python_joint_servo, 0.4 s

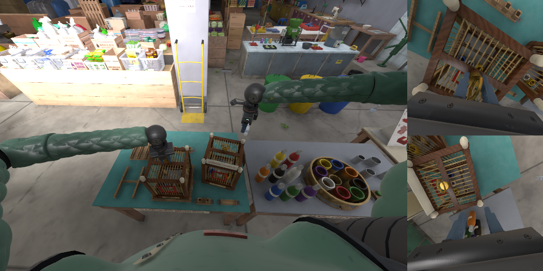R joints 98 61 -113 123 -96 74 -4, 631 -289 1152, 0 1 -100, 91 -40 0, 42. L joints 68 49 -94 128 65 -83 88, 542 145 1040, 0 0 -100, 12 -99 0, 27. Torso joints 928. Base. Head -7 49. Camera 141 -11 1684, 65 -8 -76, -12 -99 0
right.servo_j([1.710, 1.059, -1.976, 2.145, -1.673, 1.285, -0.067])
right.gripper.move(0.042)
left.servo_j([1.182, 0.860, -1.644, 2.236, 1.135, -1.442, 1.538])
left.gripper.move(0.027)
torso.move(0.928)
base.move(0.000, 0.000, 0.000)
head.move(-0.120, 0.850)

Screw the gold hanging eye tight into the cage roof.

right.servo_j([1.709, 1.059, -1.976, 2.145, -1.674, 1.284, -0.067])
left.servo_j([1.276, 0.852, -1.753, 2.235, 1.157, -1.382, 0.719])
left.gripper.move(0.000)
head.move(-0.117, 0.849)
